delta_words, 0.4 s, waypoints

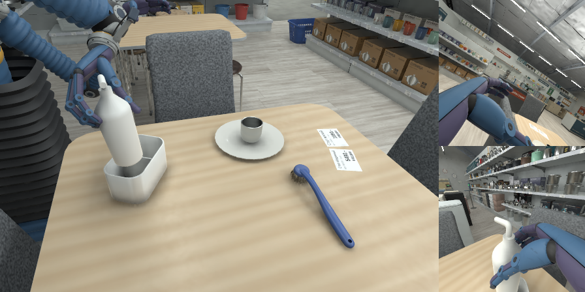R -206 293 500, 48 70 -52, -68 -8 -73, 72, tips 14 -3 144, 23 84 143, 5 84 142, -11 81 137. L -250 240 1152, 64 10 -76, -76 23 -61, 116, tips 15 27 139, 23 -111 142, 6 -111 142, -11 -111 137. Camera 1282, 1 60 80, 100 -1 0

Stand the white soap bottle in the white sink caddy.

R left 2 down 17 away 10 ccw 1 tipleft 3 close 15t500523503i499484497m501490498r501498499 L right 0 tipaway 0
